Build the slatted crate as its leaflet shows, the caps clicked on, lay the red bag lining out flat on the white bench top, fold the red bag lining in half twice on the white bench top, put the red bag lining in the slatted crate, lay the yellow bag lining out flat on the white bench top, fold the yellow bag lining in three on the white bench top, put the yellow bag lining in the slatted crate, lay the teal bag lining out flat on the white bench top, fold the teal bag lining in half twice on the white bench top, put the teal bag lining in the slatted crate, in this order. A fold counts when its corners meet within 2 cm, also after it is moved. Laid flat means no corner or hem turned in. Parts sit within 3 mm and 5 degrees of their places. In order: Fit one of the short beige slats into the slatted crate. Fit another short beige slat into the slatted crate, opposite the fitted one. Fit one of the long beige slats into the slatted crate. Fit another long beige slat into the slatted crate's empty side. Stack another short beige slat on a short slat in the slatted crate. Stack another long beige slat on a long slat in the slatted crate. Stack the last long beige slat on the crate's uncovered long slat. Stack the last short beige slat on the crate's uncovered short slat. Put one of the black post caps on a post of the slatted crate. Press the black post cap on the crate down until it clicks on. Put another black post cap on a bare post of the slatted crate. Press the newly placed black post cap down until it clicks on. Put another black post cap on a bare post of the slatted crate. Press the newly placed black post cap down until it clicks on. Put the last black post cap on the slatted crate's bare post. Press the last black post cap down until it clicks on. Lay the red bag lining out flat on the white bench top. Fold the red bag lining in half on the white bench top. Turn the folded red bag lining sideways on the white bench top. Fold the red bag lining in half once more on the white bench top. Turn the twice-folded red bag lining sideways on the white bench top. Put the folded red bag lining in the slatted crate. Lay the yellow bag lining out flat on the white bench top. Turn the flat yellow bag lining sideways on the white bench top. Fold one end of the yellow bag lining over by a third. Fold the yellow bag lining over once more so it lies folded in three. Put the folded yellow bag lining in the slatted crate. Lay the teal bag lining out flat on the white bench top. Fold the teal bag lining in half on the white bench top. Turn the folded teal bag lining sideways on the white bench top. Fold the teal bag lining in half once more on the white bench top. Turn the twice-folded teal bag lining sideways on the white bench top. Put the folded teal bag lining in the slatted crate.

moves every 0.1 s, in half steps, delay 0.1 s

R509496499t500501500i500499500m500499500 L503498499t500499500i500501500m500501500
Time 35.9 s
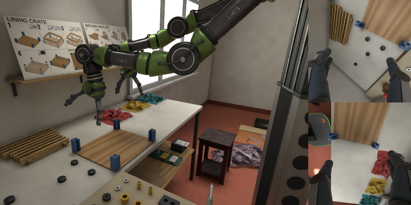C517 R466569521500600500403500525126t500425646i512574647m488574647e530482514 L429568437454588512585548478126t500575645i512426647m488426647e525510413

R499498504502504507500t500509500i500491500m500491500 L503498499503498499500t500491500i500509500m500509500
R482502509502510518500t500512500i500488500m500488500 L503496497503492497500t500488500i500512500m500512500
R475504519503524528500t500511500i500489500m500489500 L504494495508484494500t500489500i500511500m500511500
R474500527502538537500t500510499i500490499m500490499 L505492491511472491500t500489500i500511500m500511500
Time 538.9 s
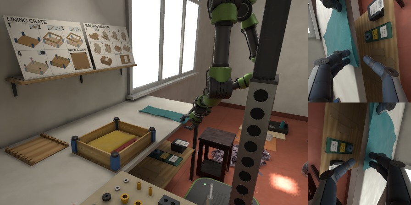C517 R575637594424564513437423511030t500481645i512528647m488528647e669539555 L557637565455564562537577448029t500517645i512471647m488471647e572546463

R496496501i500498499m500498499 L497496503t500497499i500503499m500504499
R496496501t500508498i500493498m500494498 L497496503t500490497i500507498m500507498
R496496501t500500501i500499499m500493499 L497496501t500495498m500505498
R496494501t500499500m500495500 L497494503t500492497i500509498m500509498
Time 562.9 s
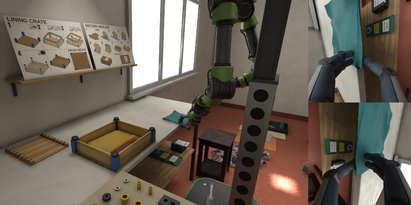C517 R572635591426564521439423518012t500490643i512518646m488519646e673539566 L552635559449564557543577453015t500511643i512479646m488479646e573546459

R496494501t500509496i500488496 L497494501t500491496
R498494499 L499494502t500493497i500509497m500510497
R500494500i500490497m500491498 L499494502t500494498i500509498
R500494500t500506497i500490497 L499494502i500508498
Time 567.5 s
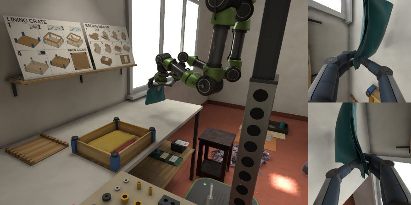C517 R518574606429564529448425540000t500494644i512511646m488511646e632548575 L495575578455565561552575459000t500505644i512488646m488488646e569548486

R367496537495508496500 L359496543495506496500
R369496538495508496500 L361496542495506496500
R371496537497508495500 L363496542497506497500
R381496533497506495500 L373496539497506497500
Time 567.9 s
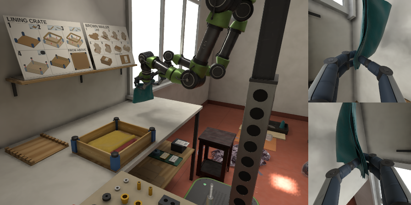C517 R493574614433567531448427545000t500494644i512511646m488511646e603543583 L469575586459568561552572455000t500505644i512488646m488488646e547542504

R395496530497506497500 L387496533499506497500
R418496523m500491496 L411496525499504497500
R442496516498504499500 L439496517499504497500
R467496510 L465496511
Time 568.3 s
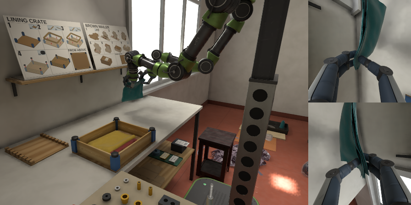C517 R477574618435569532448429548000t500494644i512511646m488511646e588536587 L452575591463569562552571453000t500505644i512488646m488488646e533534512

hold
hold
R500498500 L500498500
hold
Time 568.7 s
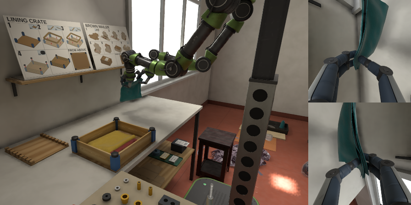C517 R475574619435569532448429548000t500494644i512511646m488511645e585535587 L450574592463570562552570452000t500505644i512488646m488488646e531532514

hold
B500501501
B499505503
B498514505
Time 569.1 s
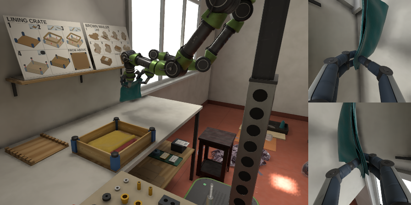C517 R475574618435569532448429548000t500494644i512511646m488511645e585535587 L450575591463570562552570452000t500505644i512488646m488488646e531532514

B496526509
B495536513
B493545516
B492552518
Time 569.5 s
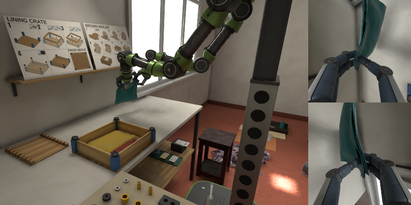C517 R465574600434569529446429546000t500494644i512511646m488511645e577535572 L442574572461570560554570454000t500505644i512488646m488488646e525532496

R501498496 B490558520
B490561522
B490562523
B490562523
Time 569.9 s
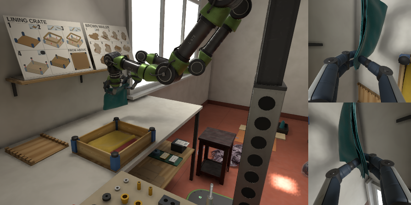C517 R450574565432569525444429543000t500494644i512511646m488511645e563535545 L428574536457569558557570458000t500505644i512488646m488488646e517532466

B490560522
B491557520
B492551518
B493543516
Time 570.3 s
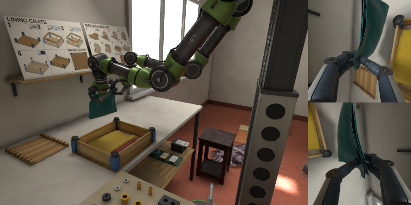C517 R439574535431569522441429539000t500494644i512511646m488511645e554535525 L419575504454569555559570461000t500505644i512488646m488488646e512532444

B494534513
B496525509
B498515505
hold
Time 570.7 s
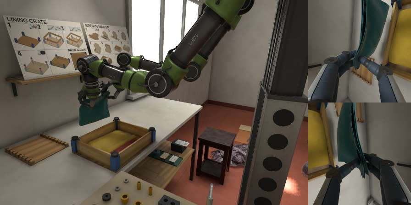C517 R434574516430569519440429537000t500494644i512511646m488511645e548535508 L414574485452569554560571463000t500505644i512488646m488488646e508532425

hold
L503498503
hold
hold
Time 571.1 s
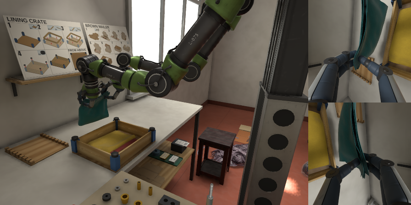C517 R433574517430569519440429538000t500494644i512511646m488511645e548535506 L414574485452570553560570463000t500505644i512488646m488488646e508532424

hold
hold
hold
hold
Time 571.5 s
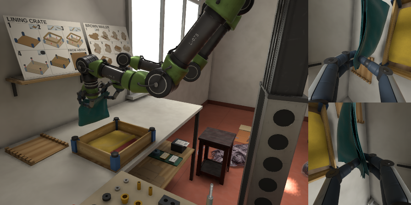C517 R433574516430569519440429537000t500494644i512511646m488511645e548535506 L414574484452569554561570463000t500505644i512488646m488488646e508532424

hold
hold
hold
R492500506 L492498506
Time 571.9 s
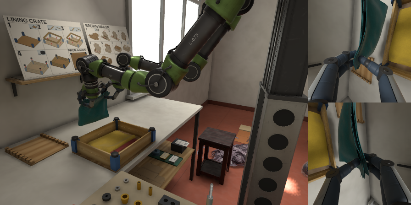C517 R433574516430569519440429537000t500494644i512511646m488511645e547535506 L414574485452569553560570463000t500505644i512488646m488488646e508532424

R483504513 L482502515
R472520520497502497500 L471518524497502497500
R469540523496502492500 L471538524494502492500
R480562516494500487500 L482558517493502489500
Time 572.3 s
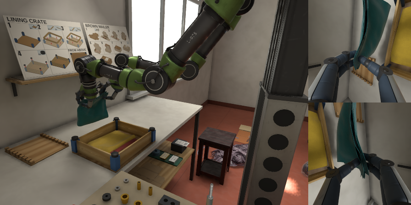C517 R429577518432570519439431538000t500494644i512511646m488511645e543532507 L410577488453571553561569462000t500505644i512488646m488488646e503528426

R496574505491500484500 L499572504490500486500
R523570487489500483500 L523570487491500484500
R548558472489500483500 L545558473489500483500
R566544461489500483500 L567544459489500482500
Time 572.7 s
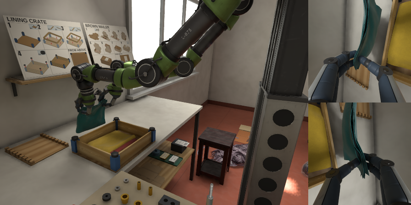C517 R430588519437576515434437542000t500494644i512511646m488511645e540529509 L410587488459576550566563459000t500505644i512488646m488488646e499524429

R577536454489500482500 L577536454487500481500
R577538454487500481500 L577540452487500481500
R572548457486500478500 L572548457487500481500
R563562462486500478500 L564560461486500478500
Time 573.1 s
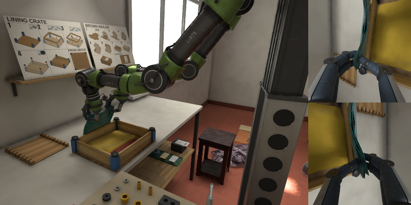C517 R442595511445583510428447545000t500494644i512511646m488511645e545533507 L422595480467583544572552455000t500505644i512488646m488488646e505529426

R558570465485500476500 L558568465485500476500
R556572466485500476500 L554572466485500476500
R554570466485500476500 L553570467485500476500
R553566467485500476500 L553566467485500476500
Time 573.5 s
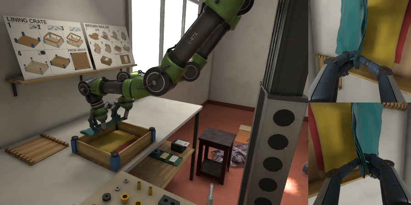C517 R452608504459591502421463550000t500494644i512511646m488511645e547534506 L433608473480591536579537451000t500505644i512488646m488488646e506531425

R553562467485500476500 L553560467485500476500
R548554472486500478500 L550554471486500478500
R542546476487500481500 L542546476487500481500i500510496
R531532483490500486500 L529532482490500486500
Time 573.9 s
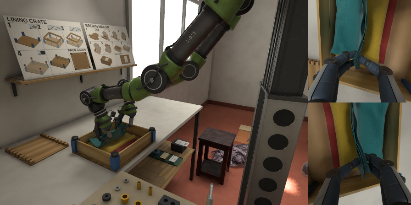C517 R459617500469595496418476552000t500494644i512511646m488511645e545533506 L440617469491595530582524448000t500505644i512488646m488488646e504529425

R520520490493500489500m500491497 L521518488493500489500
R513508494t500505497i500494497m500495498 L515508492t500495497i500506498m500505498
R510500495t500495500i500501499m500502500 L513498494t500506501i500499500m500499500
R510496495t500488502i500507500m500506501 L510494495t500513502i500495501m500494501
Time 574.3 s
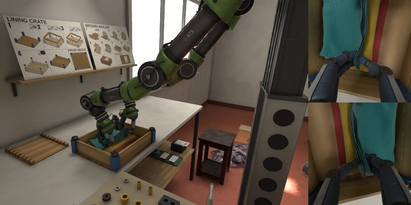C517 R463620498475596492417483553001t500493643i512511646m488511646e543532506 L443620467497596526583517448001t500506644i512488646m488488646e502527427

R510492495t500487502i500508501m500507501 L510492495t500514502i500493501m500493501
R511484493501500503500i500507501 L511484493501500503500t500511501
R513476492504500506500t500496500 L513476492504500506500t500505500i500497500
R518458489509500516500t500499500i500501500 L518458489509500516500t500501500m500499500
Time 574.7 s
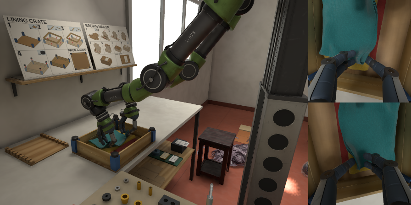C517 R464618497474596493417482552020t500481645i512518647m488518647e546534506 L445618466496596527583518448021t500520645i512482647m488482647e506530425

R523438489515500524500 L523438487515500524500
R532422486524500534500 L530422481519498536500
R542410483532502543500 L537410472524496548500
R562410479542506544500 L549408455521492558500
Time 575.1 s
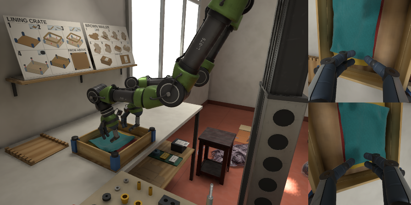C517 R467609495461592501420466550021t500480645i512518647m488518647e558540504 L447609464482592534580534450020t500519645i512482647m488482647e518539418

R585410474548512544500t500498500i500502500m500502500 L561408438519488563500t500502500i500498500m500498500
R596416471550516540500t500490500i500510500m500510500 L569416428513484561500t500510500i500490500m500490500
R596426473545518534500t500488500i500512500m500512500 L567426428510484556500t500512500i500488500m500488500
R572446480535514527500 L553444444506488544500
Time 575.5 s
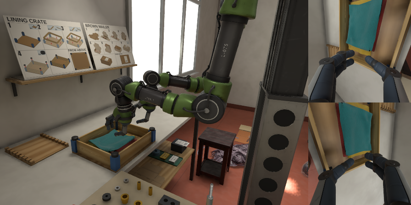C517 R481593491441575530437434540035t500473645i512525647m488525647e587548501 L457593453448575540565566461034t500527646i512475647m488475647e553548401

R546466488521508518500 L533464465505492529500
L514482484
R508494501503502503500 L504492493
hold
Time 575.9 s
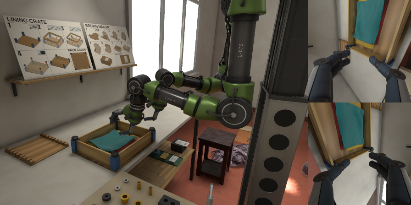C517 R487589490437567539443426536045t500468645i512530647m488530647e593548502 L461589449438567540557574464044t500531646i512470647m488470647e563548397

hold
R503498499
hold
hold
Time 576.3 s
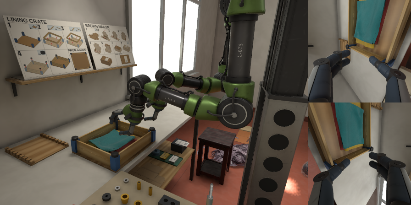C517 R487589490437567539443426536045t500468645i512530647m488530647e593548502 L461589448437567540557574464044t500531646i512470647m488470647e564548396

L502500501
hold
hold
R504500501
L504498501
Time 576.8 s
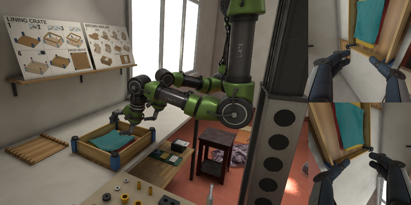C517 R487589490437567539443426536045t500468645i512530647m488530647e593548502 L461589449437567540557574464044t500531646i512470647m488470647e564548396

hold
hold
R503498499
hold
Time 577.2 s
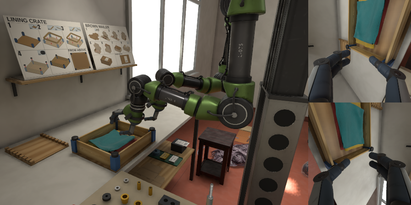C517 R487589490437567539443426536045t500468645i512530647m488530647e594548502 L461589449437567540557574464044t500531646i512470647m488470647e564548396

hold
hold
hold
hold
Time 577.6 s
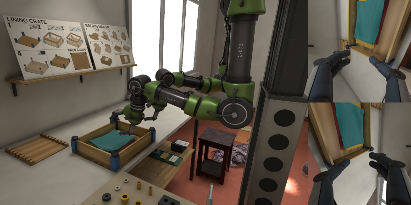C517 R487589490437567539443426536045t500468645i512530647m488530647e594548502 L461589449437567540557574464044t500531646i512470647m488470647e564548396

hold
hold
hold
hold
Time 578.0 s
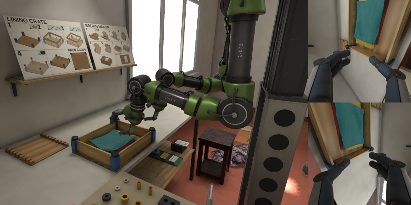C517 R487589490437567539443426536045t500468645i512530647m488530647e594548502 L461589449437567540557574464044t500531646i512470647m488470647e564548396

done
